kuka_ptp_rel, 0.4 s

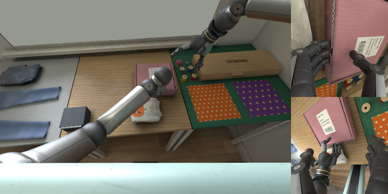R joints 113 41 -123 87 -50 28 -111, 632 -203 245, 11 38 -92, -25 -88 -39, 124, tips 0 -70 146, 23 70 147, 0 71 147, -23 71 147. L joints 30 -3 -48 84 0 -91 -127, 596 -66 77, 43 4 -90, 90 7 43, 44, tips 0 32 145, 23 -30 146, 0 -30 147, -23 -30 147. Torso joints 750. Base. Head 0 57. Camera 125 -2 703, 54 0 -84, 0 -100 0

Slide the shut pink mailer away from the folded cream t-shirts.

R: PTP_REL {A1 3.53, A2 5.47, A3 0.25, A4 6.71, A5 -3.20, A6 -3.34, A7 3.95}
R: GRIP(126.1)
R: SET_thumb({thumb_x 0.0, thumb_y -1.8, thumb_z -1.0})
L: PTP_REL {A1 1.27, A2 -0.92, A3 2.10, A4 -3.19, A5 -1.04, A6 1.66, A7 -1.01}
L: GRIP(44.8)
